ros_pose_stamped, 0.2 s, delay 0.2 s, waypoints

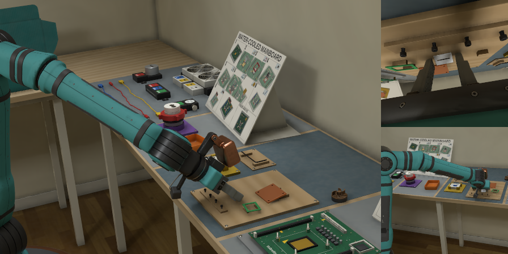R 748 275 17, 36 61 -71, -88 47 -4, 38. Camera 1596 -920 763, -59 73 -35, 79 60 -8
pose: {position: {x: 0.7477, y: 0.2750, z: 0.0172}, orientation: {x: -0.480, y: 0.789, z: 0.183, w: 0.338}}
gripper: {position: 0.0379}

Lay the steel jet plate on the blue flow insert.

pose: {position: {x: 0.7477, y: 0.2750, z: 0.0172}, orientation: {x: -0.481, y: 0.789, z: 0.181, w: 0.336}}
gripper: {position: 0.0000}
